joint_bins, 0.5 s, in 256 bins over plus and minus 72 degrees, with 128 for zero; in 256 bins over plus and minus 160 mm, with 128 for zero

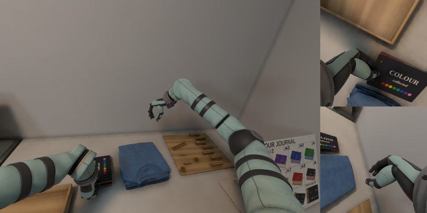R joints 65 78 -29 73 111 -84 15, 627 -449 211, 0 0 -100, 96 29 0, 19, tips 13 24 104, 18 55 106, 3 54 105. L joints 110 8 -102 58 -90 61 15, 573 -156 32, 57 -53 -63, 55 -33 77, 6, tips 10 -30 104, 17 -48 105, 0 -48 105. Torso joints 162. Base. Head -40 15. Camera 195 -63 547, 66 -62 -43, -63 -77 15

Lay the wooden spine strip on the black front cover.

128 128 128 128 128 128 128 60 128 128 128 128 128 128 128 128 128 133 136 129 144 129 132 135 70 130 131 128 128 124 128 131 124 128 128 128 128 128 128 128
